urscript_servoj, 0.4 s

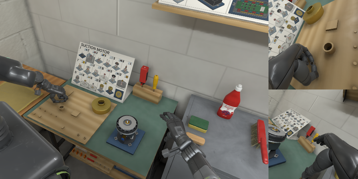R joints 94 55 -126 88 -137 -29 -134, 553 -188 153, 34 55 -76, 50 58 64, 96, tips 15 -12 123, 21 106 124, 4 106 125, -13 107 122, -28 104 102. L joints 78 80 -112 85 134 -29 -66, 410 467 3, 0 0 -100, -80 60 0, 2, tips 18 -34 106, 19 -58 107, 6 -43 69, -10 -40 61, -21 -40 55. Torso joints 318. Base. Camera -24 -387 868, 63 43 -64, 61 -79 7
servoj([1.6463, 0.9584, -2.1913, 1.5377, -2.3913, -0.5002, -2.3415]) # right
rq_move(0) # right
set_thumb([0.015, -0.012, 0.123]) # right
set_index([0.021, 0.106, 0.124]) # right
set_middle([0.004, 0.106, 0.125]) # right
set_ring([-0.013, 0.107, 0.122]) # right
set_little([-0.028, 0.104, 0.102]) # right
servoj([1.3599, 1.3975, -1.9566, 1.4764, 2.3319, -0.5036, -1.1470]) # left
rq_move(250) # left
set_thumb([0.018, -0.034, 0.106]) # left
set_index([0.019, -0.058, 0.107]) # left
set_middle([0.006, -0.043, 0.069]) # left
set_ring([-0.010, -0.040, 0.061]) # left
set_little([-0.021, -0.040, 0.055]) # left
set_torso([0.318])
set_base([0.000, 0.000, 0.0000])

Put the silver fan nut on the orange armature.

servoj([1.3853, 1.4117, -1.9555, 1.4935, 2.2933, -0.5210, -1.1077]) # left
rq_move(255) # left
set_thumb([0.018, -0.037, 0.105]) # left
set_index([0.019, -0.054, 0.106]) # left
set_middle([0.006, -0.044, 0.065]) # left
set_ring([-0.010, -0.040, 0.058]) # left
set_little([-0.021, -0.040, 0.053]) # left
set_base([0.000, 0.000, 0.0005])
